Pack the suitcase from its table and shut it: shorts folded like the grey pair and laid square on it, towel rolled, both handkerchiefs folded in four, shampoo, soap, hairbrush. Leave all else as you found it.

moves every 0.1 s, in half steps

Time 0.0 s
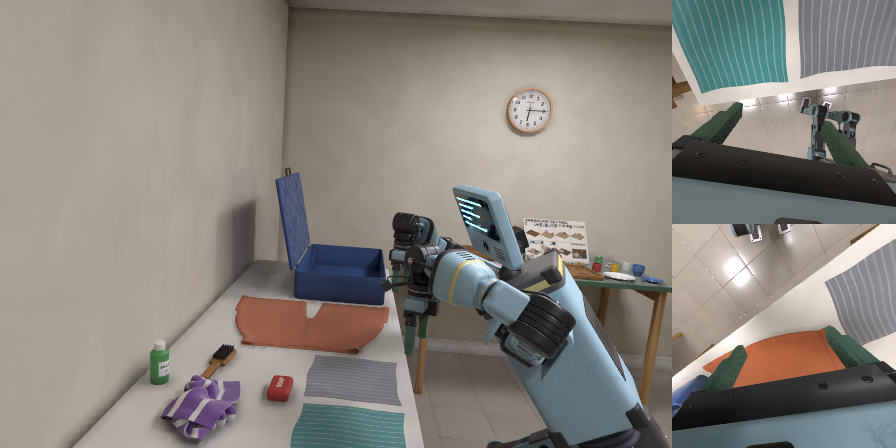C509 R564614640500600500458500409110e611593690 L558619530500600501542499591110e606580472

hold
R500494500 L500494500
R500482500e504480498 L500482500e501486498
R503466499e507464497 L503466499e499472497
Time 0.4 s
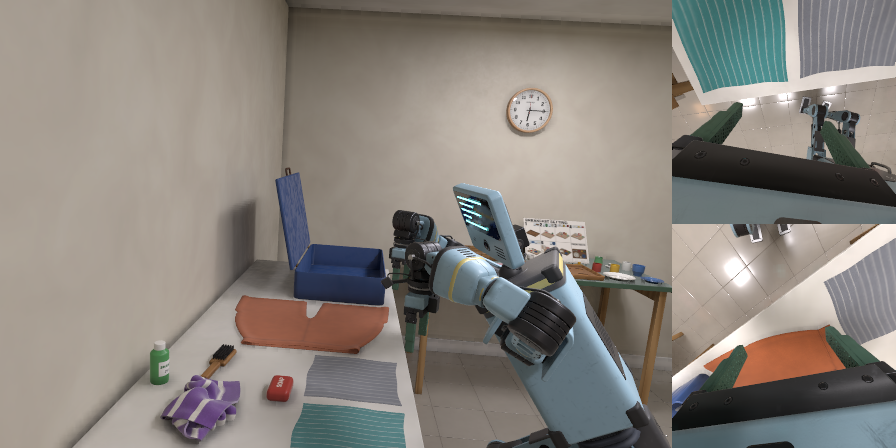C509 R564611640500600500458500409110e611591690 L558616530500600501542499591110e607579472

R503452499e506454494 L503454499e501460498
R500448500e506454492 L500450500e502456501
R500454500502500501500e506458492 L500456500500500500500e502458501
R500460500e506460494 L500458500e503460499
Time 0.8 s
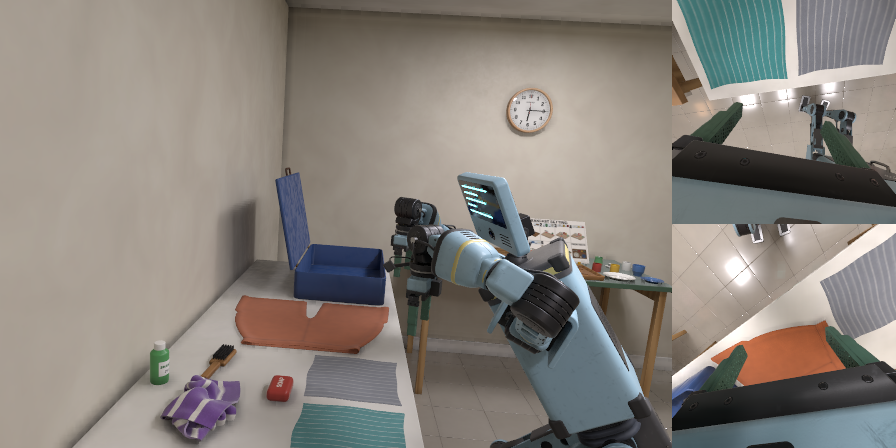C509 R564600640499600501458501409110e613581688 L558606530500600501542499591110e607570472

R500462500e505462496 L500460500e503460499
R500462500e505462496 L500462500e502460501
R498462499e505462496 L499464502e500462500
R498464499e505462496 L499462502e500462500
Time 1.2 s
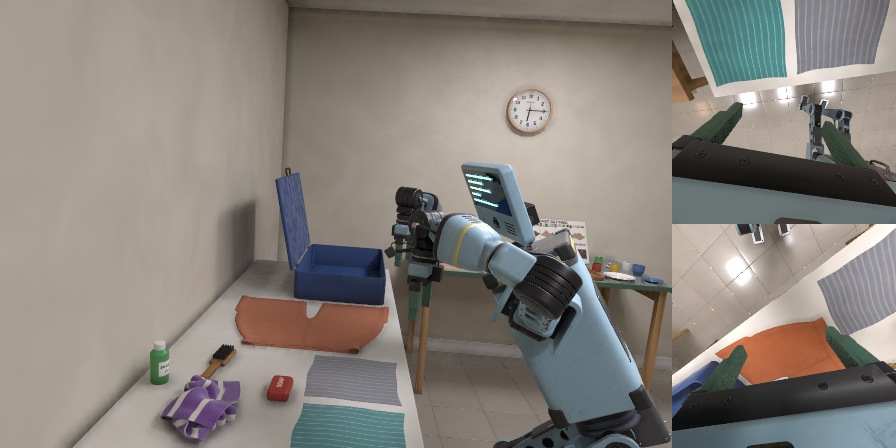C509 R564591640499600501458501409110e614573687 L558597530500600501542499591110e607561472

R499472502498500499500e506466499 L497470501e498464499
R499486502e503480502 L497484501e497476498
R499498502
L500502500
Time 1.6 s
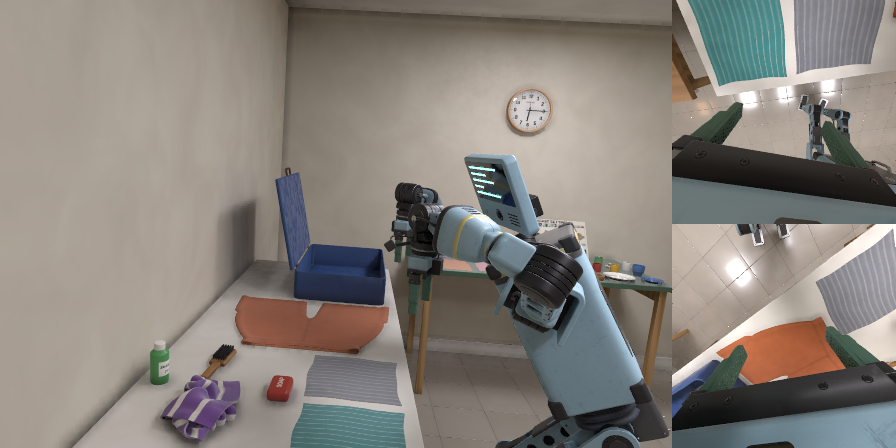C509 R564589640500600500458500409110e614568687 L558595530500600501542499591110e606556472

hold
hold
R499496502
R500492514502506501500e509484508
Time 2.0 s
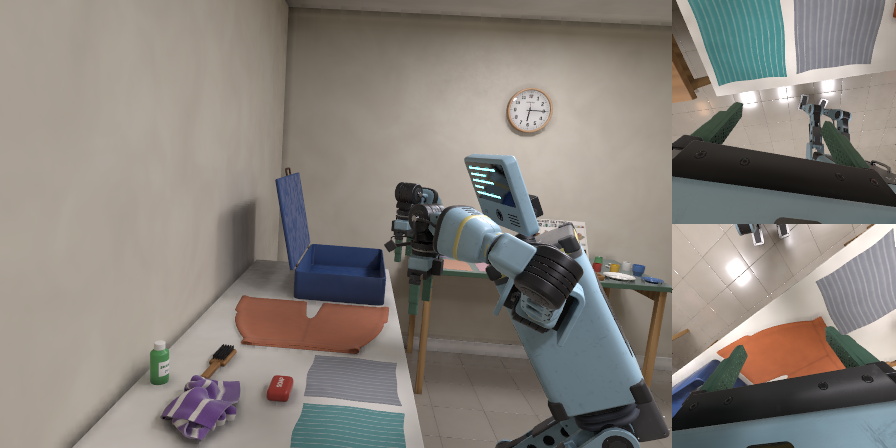C509 R564589640500600500458500409110e615568687 L558594530500600501542499591110e607556472

R503486531503512502500e520472521
R505476549504520505500e532460531
R506470562504526505500e543448533
R509466569506528506500e545448533
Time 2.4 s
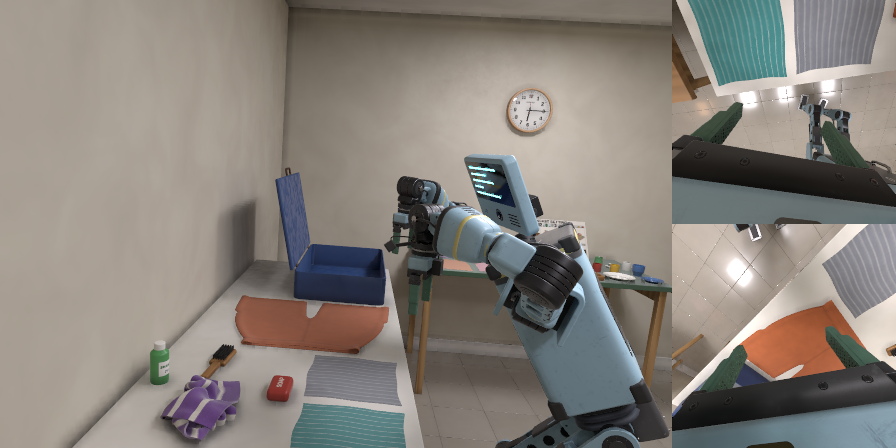C509 R565583652497600504443502418110e621560693 L558594530500600501542499591110e606556472

R509466569506528506500e544452527
R506466569506528506500e539462524
R505466571507528504500
R508468570507528504500
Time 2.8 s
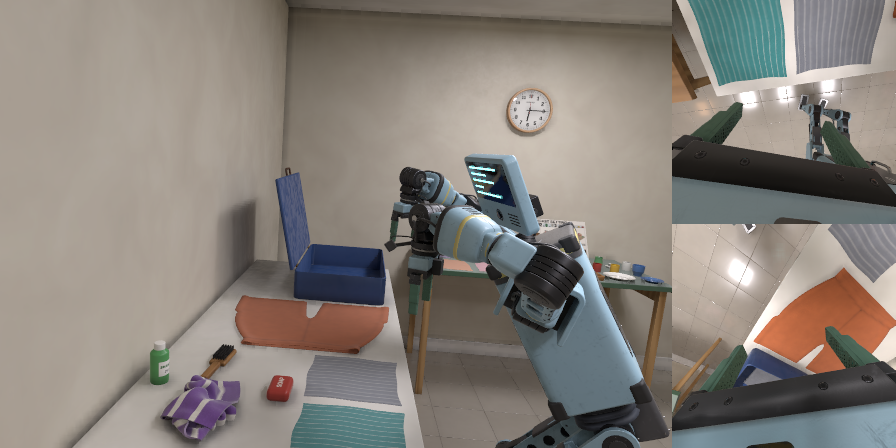C509 R566576667494599510427502432110e629552699 L558594530500600501542499591110e607556472

R509468569506528506500
R509468569506528506500
R508468568507528504500
R506468569507528504500
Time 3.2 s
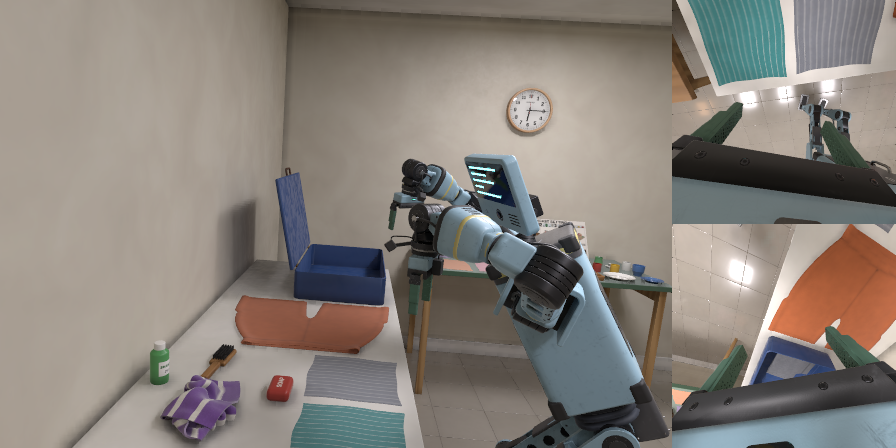C509 R568569682493599515414501449110e635549702 L558594530500600501542499591110e607556472

R508470568507526504500
R507474555505522503500
R506480538503516502500
R502490518503508502500
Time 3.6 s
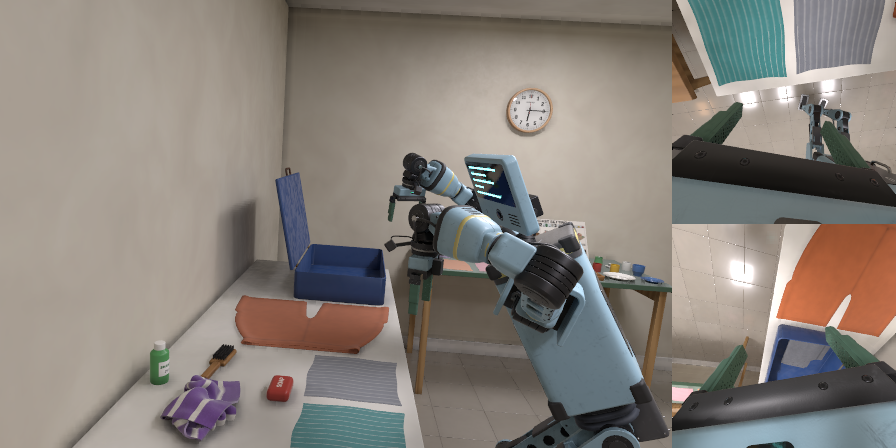C509 R569564693493598519407500462110e638547704 L558594530500600501542499591110e607556472

R500498507
R500500500
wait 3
B501499501
B503496503
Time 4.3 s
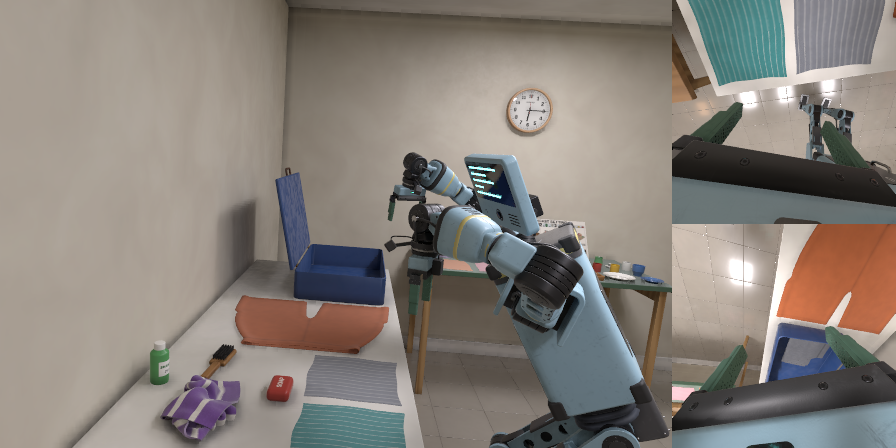C509 R569564693492598520407500462110e638547704 L558594530500600501542499591110e607556472

B505492505
B508488508
B512484512
B515480515
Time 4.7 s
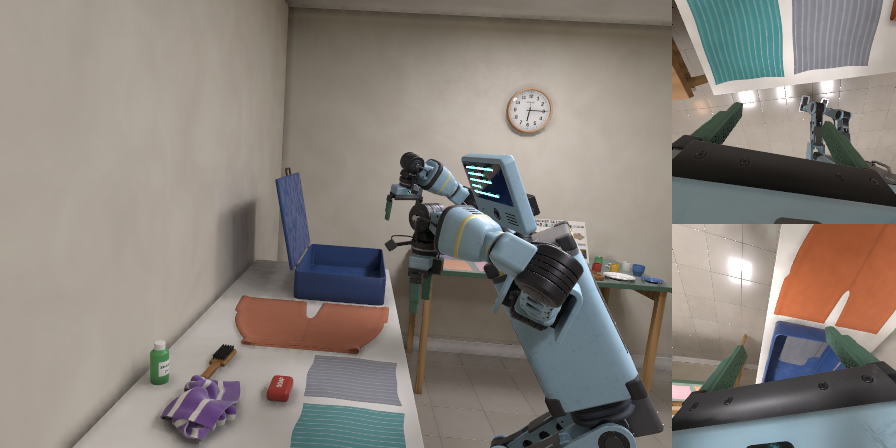C509 R566564696492598520408500460110e634547709 L559594533499600501540499592110e608556476

B517477517
B519474519
B522471521
B524469523
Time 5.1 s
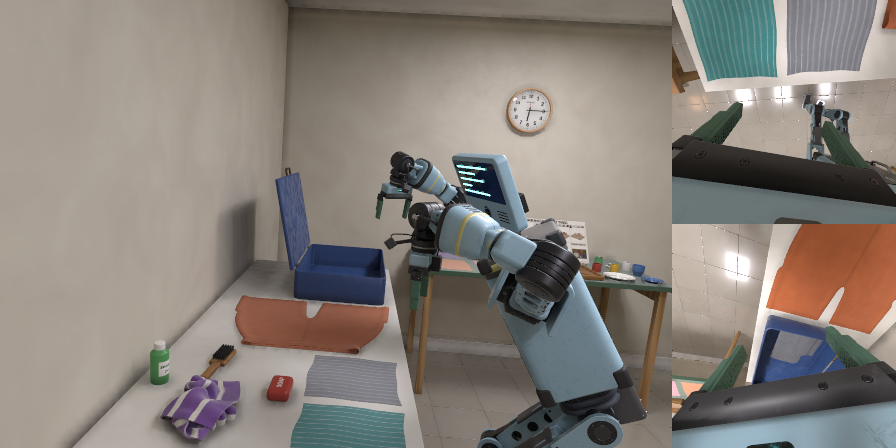C509 R558564702491598519410500456110e624547720 L559594539499600501535499594110e612556486

B525467525
B526466526
B527464527
B528463527
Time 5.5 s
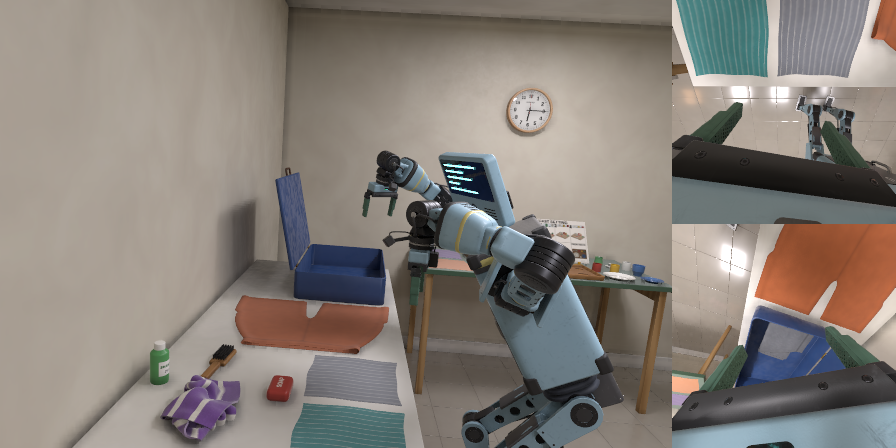C509 R544564712489598518415500448110e610547734 L559594549499600501527499596110e616556500

B528463527
B528463527
B527464527
B527465526
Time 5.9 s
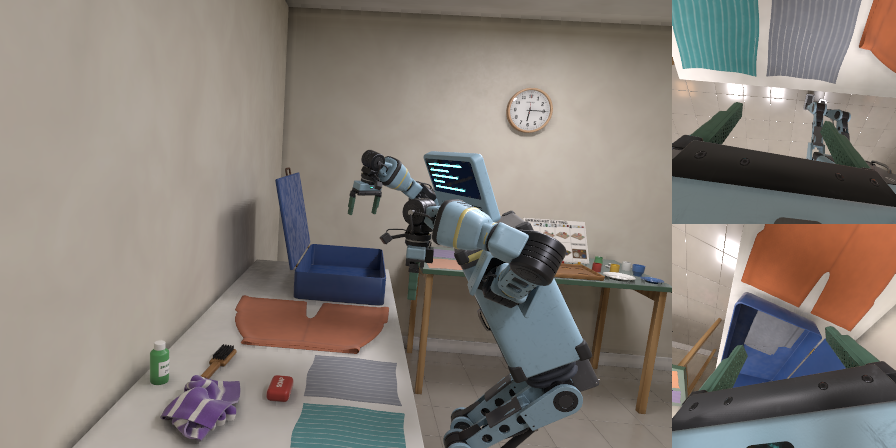C509 R530564720488598517419500441110e593547747 L558594559499600501519499598110e619556515

B526466525
B524468524
B522470522
B520473520
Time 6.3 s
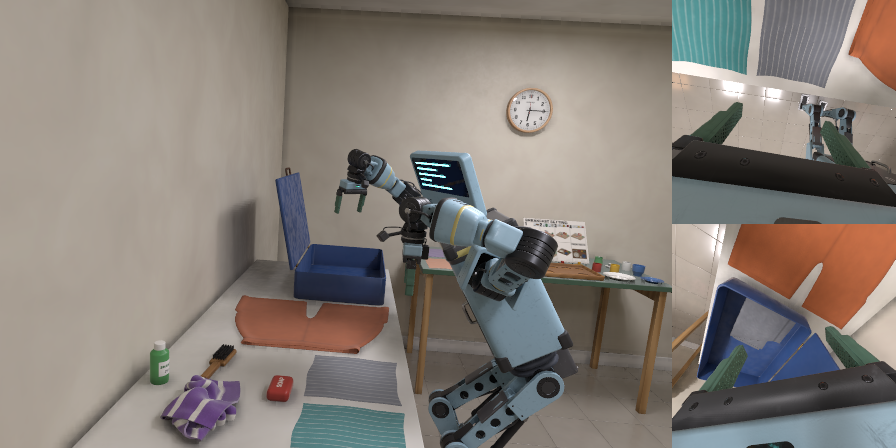C509 R516564727487598516424500435110e578547758 L557594568499600501512499599110e621556528

B518476518
B515479515
B513483513
B510487510
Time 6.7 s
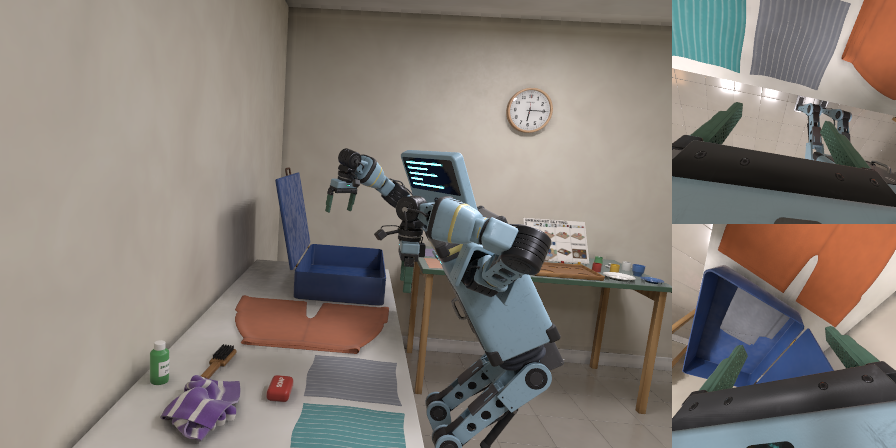C509 R507564730486598516427500432110e567547765 L555594574499600501507499600110e622556537

B507491507
B503495504
hold
hold
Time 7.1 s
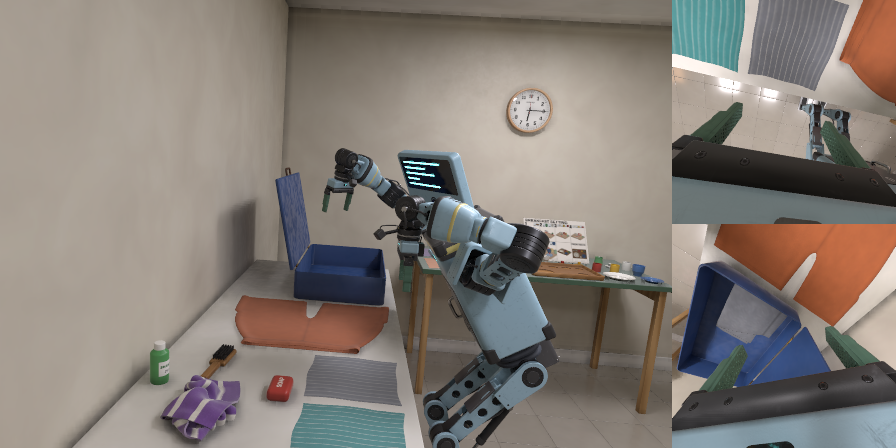C509 R505564731486598515428500431110e564547766 L555594575499600501505499600110e622556539

hold
hold
hold
hold
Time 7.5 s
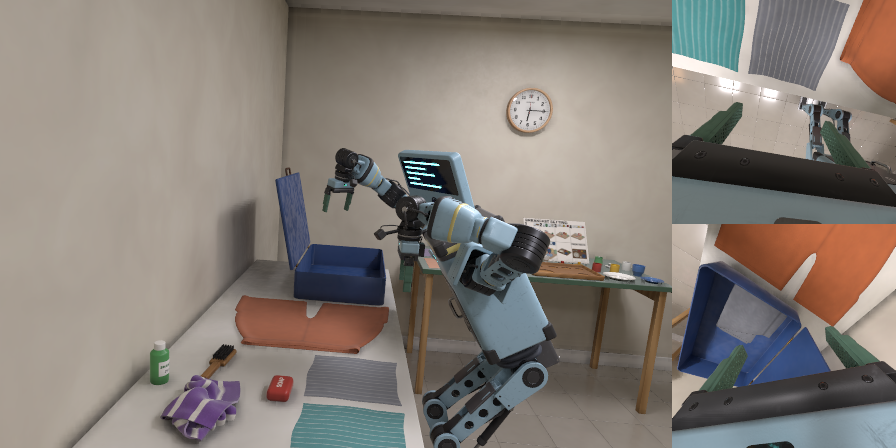C509 R505564730486598515428500431110e565547766 L555594575499600501505499600110e622556539

R500500500
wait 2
B502501500
B511503500
B524506499
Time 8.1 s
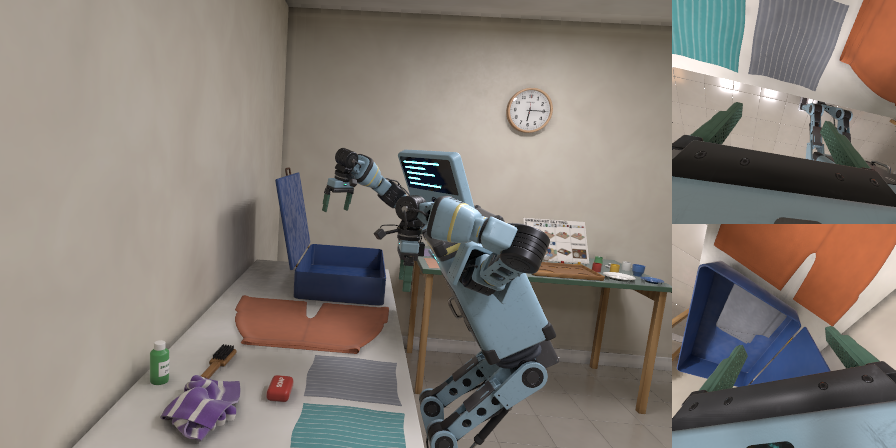C509 R505564731485598515428500431110e563547766 L555594575499600501505499600110e620556539

B538510498
B548513498
B555514498
B557515498
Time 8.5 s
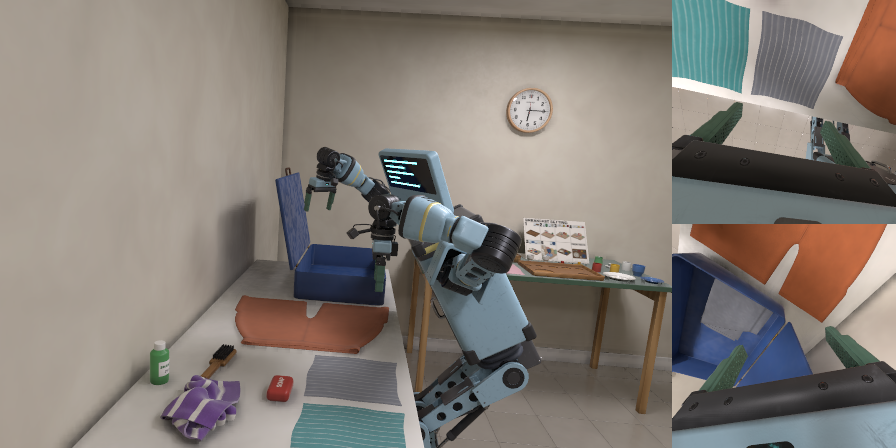C509 R484564727486598515428500431110e543547762 L533594571499600501506499600110e599556535

B554514498
B547512499
B538510499
B525507499
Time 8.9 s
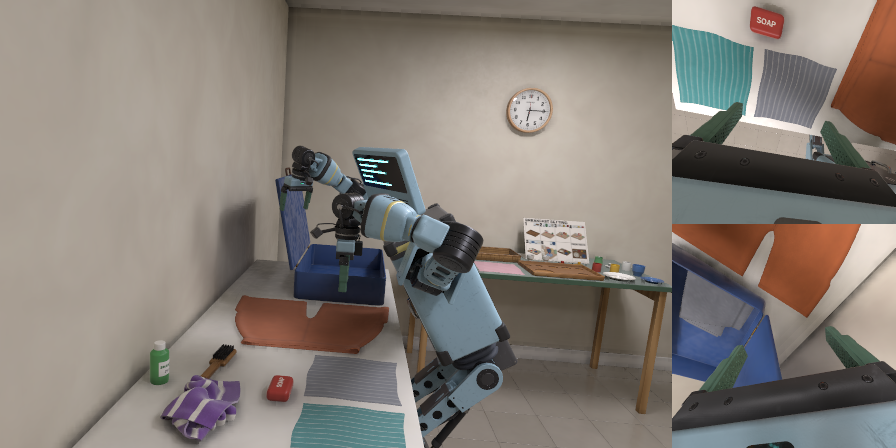C509 R461564723486598516427501431110e522547758 L510595567500600501506499600110e577556531

B511503499
hold
hold
hold
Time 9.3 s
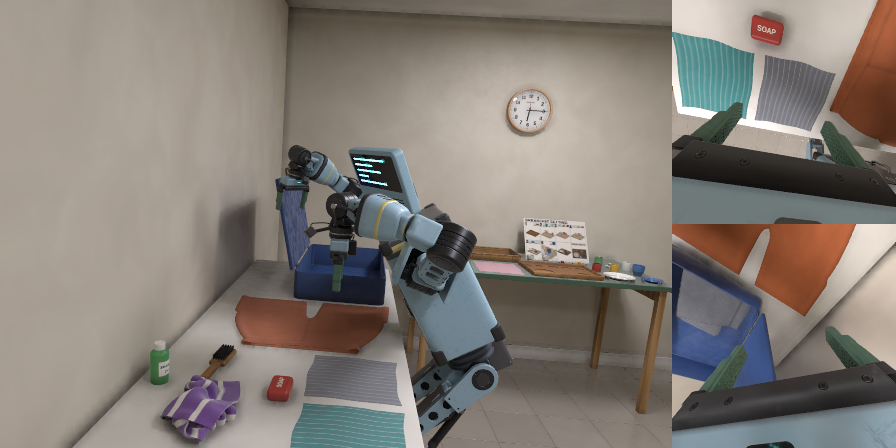C509 R460564723486598516427500432110e519547758 L508594567499600501507499600110e574556530

hold
hold
hold
hold
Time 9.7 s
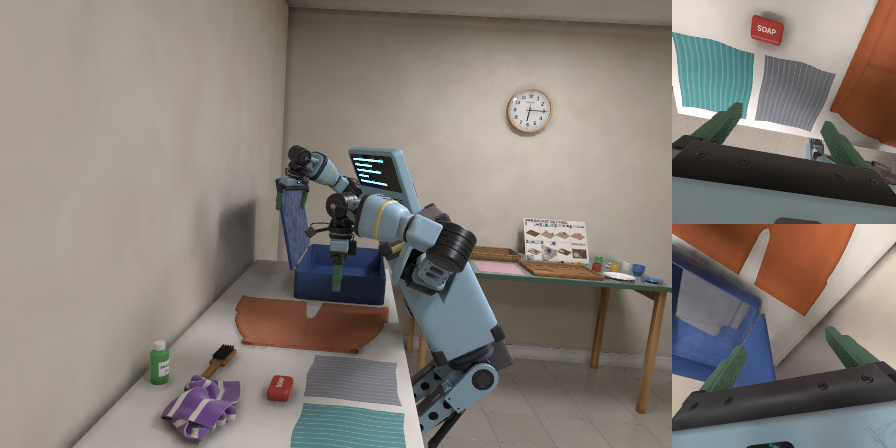C509 R459564723486598516427500432110e519547758 L508594567499600501507499600110e574556530

hold
L497502498
L494506494503496502500
L492510490508494503500
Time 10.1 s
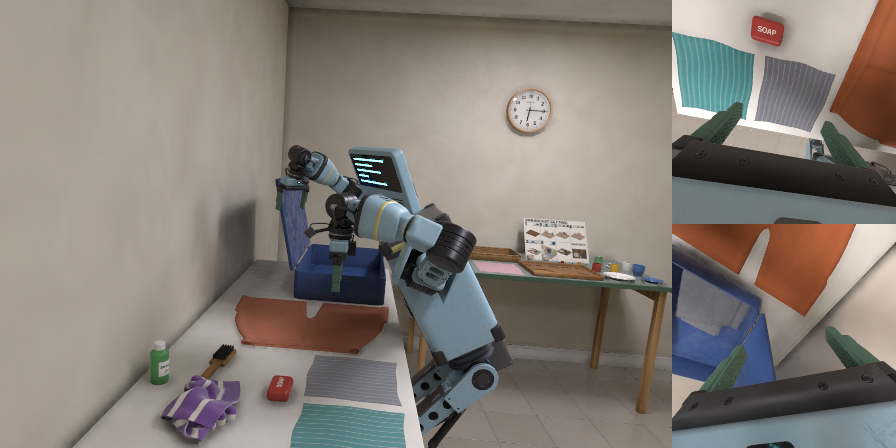C509 R459564723486598516427500432110e519547758 L507595566499600502505499600110e574557530

L490514486509492504500
L487520484511490502500
L480526484512488503500
L475534483517486504500
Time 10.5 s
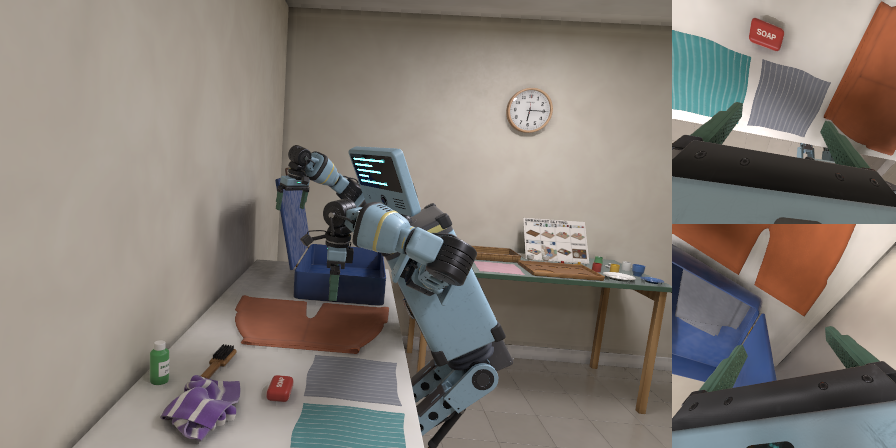C509 R460564723486598516427500432110e519547758 L505598563497600509499491600110e574564526

L472540484517486504500
L467546488518486502500e485564483
L460550495519486503500e475576483
L455558503519486501500e467576488
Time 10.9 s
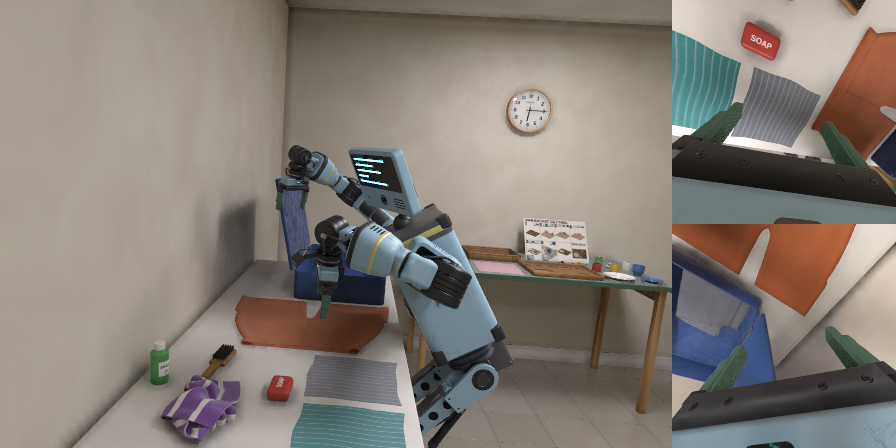C509 R460564723486598516427500432110e519547758 L497609561492597524488476596110e570579522

L451562513517488499500e458570494
L444566525517492499500e450574500
L438564538517494499500e441572506
L434566552514496497500e433566513
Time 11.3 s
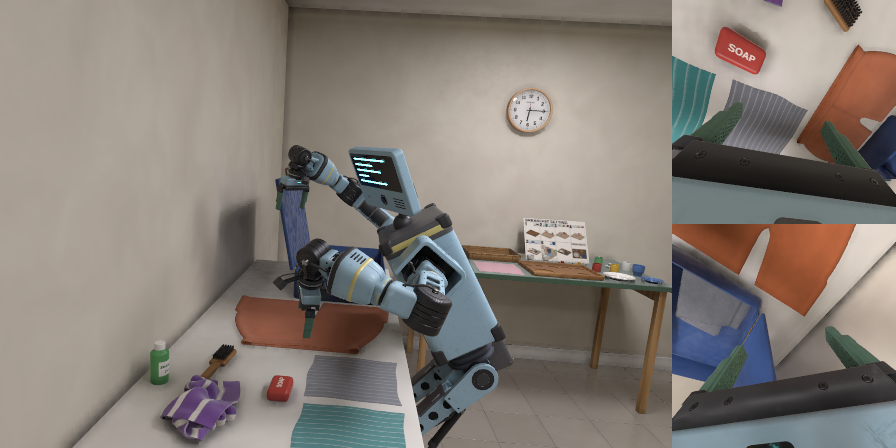C509 R460564723486598516427500431110e519547758 L485623566491593536481463591110e559595523

L432560565509498497500e422554523
L433556578507502497500e414548531
L435550586503504499500e415536537
L437544595500506500500e412528545
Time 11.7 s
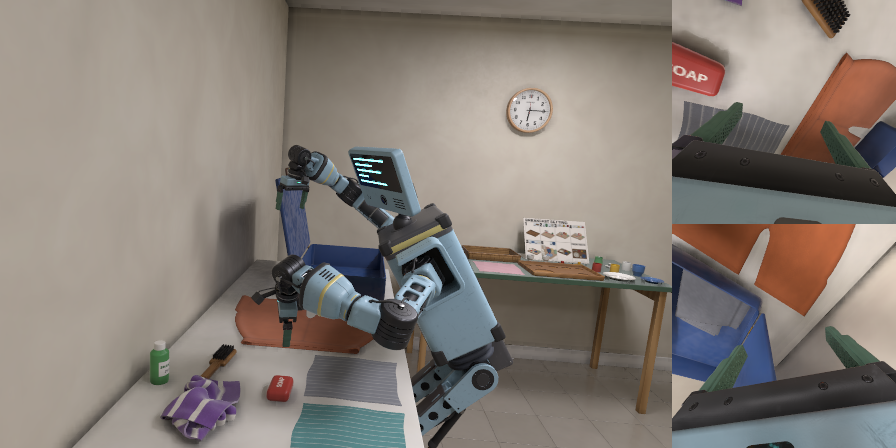C509 R459564723486598516427500432110e519547758 L470635583494591541482459589110e541606529

L440538600494508501500e411516551
L444532602491508503500e416504554
L448524600487510506500e417490560
L454516594486510507500e423482561
